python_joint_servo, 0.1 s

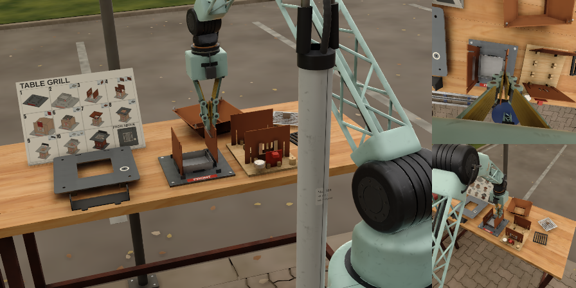R joints -11 42 89 0 49 11, 871 161 147, 0 0 -100, -1 -100 0, 2. Torso joints 150. Camera -765 568 852, 88 -23 -42, -27 -96 -5
arm.servo_j([-0.189, 0.737, 1.545, 0.002, 0.857, 0.195])
arm.gripper.move(0.002)
torso.move(0.150)

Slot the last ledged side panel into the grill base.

arm.servo_j([-0.189, 0.738, 1.546, 0.001, 0.855, 0.195])
arm.gripper.move(0.000)
